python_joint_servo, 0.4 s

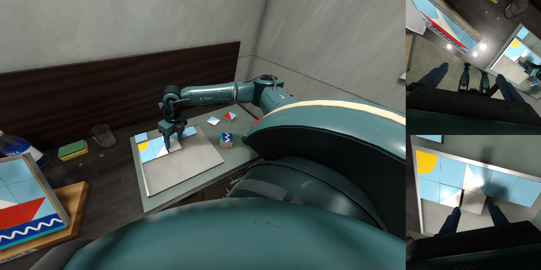R joints 70 57 -79 106 -100 80 39, 451 -240 62, 5 12 -99, 17 -98 -11, 61. L joints 122 27 -94 82 -63 105 -122, 462 122 375, 0 0 -100, 1 -100 0, 110. Torso joints 442. Base. Head -45 46. Camera 87 -57 501, 49 -49 -72, -70 -71 0
right.servo_j([1.221, 0.988, -1.382, 1.845, -1.738, 1.395, 0.677])
right.gripper.move(0.061)
left.servo_j([2.130, 0.476, -1.633, 1.426, -1.097, 1.834, -2.137])
left.gripper.move(0.110)
torso.move(0.442)
base.move(0.000, 0.000, 0.000)
head.move(-0.779, 0.803)

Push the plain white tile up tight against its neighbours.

right.servo_j([1.209, 1.025, -1.374, 1.840, -1.699, 1.337, 1.060])
left.servo_j([2.130, 0.475, -1.633, 1.424, -1.097, 1.835, -2.137])
